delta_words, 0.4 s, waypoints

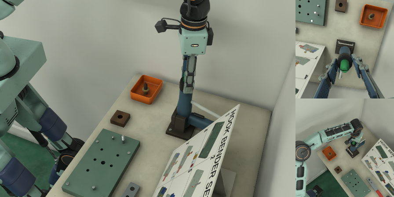R 111 592 696, 0 100 0, -3 0 100, 42. Base. Camera 791, 0 69 72, 100 0 0

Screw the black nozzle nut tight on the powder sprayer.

R near 1 cw 7 close 11 B500500500
